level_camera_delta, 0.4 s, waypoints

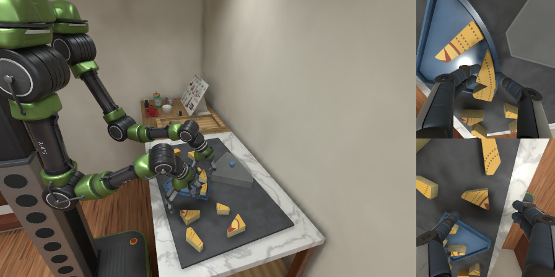R -64 593 545, -1 100 1, -83 0 -55, 94, tips 0 -57 146, 12 55 147, -12 55 147. L 1 628 749, -3 100 0, 100 3 -8, 26, tips 0 24 145, 12 -16 146, -12 -22 146. Base. Camera 1585, 2 50 87, 100 -4 0

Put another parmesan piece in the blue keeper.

R500500500500500500501t500500500i500500500m500500500 L500512500500500500485t500488496i500509497m500512496 B500500500
